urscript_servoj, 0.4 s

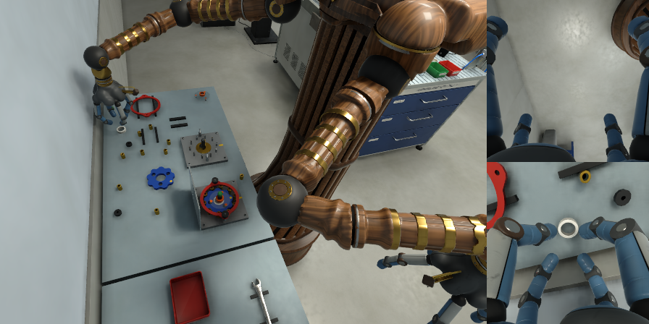R joints 58 73 -94 83 74 -84 10, 732 -428 929, 0 0 -100, 96 29 0, 50, tips 0 -35 179, 35 0 179, 0 35 179, -35 0 179. L joints 16 75 82 127 -82 -106 -20, 211 686 1111, 0 0 -100, 50 -87 0, 195, tips 0 110 179, 110 0 179, 0 -110 179, -110 0 179. Torso joints 424. Base. Camera 744 600 1763, -37 -53 -77, -87 48 9
servoj([1.0038, 1.2766, -1.6420, 1.4487, 1.2865, -1.4635, 0.1764]) # right
rq_move(190) # right
set_thumb([0.000, -0.035, 0.179]) # right
set_index([0.035, 0.000, 0.179]) # right
set_middle([0.000, 0.035, 0.179]) # right
set_ring([-0.035, 0.000, 0.179]) # right
servoj([0.2758, 1.3020, 1.4259, 2.2080, -1.4297, -1.8466, -0.3535]) # left
rq_move(0) # left
set_thumb([0.000, 0.110, 0.179]) # left
set_index([0.110, 0.000, 0.179]) # left
set_middle([0.000, -0.110, 0.179]) # left
set_ring([-0.110, 0.000, 0.179]) # left
set_torso([0.424])
set_base([0.000, 0.000, 0.0000])

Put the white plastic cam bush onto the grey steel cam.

servoj([0.9882, 1.2256, -1.6617, 1.3955, 1.2444, -1.4232, 0.1531]) # right
set_base([0.000, 0.000, 0.0003])
